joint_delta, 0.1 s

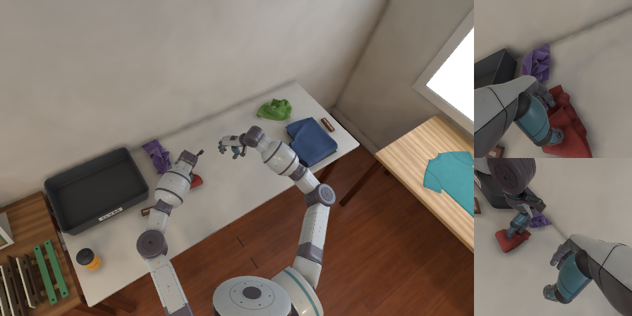R joints 116 57 -61 86 82 -73 0, 870 -381 169, 0 0 -100, 91 43 0, 50, tips 21 23 153, 29 94 155, 6 93 154. L joints 127 2 -90 54 69 -85 75, 934 -135 40, -25 -10 -96, -89 -37 27, 55, tips 21 -20 153, 30 -96 154, 6 -96 154. Torso joints 273. Base. Camera 142 183 1546, 41 -36 -84, -55 -83 8

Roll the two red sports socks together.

R500500500501500500500501t500500500i500499500m500500500 L503505488522472510522499t500500500i500500500m500499500 B500500500
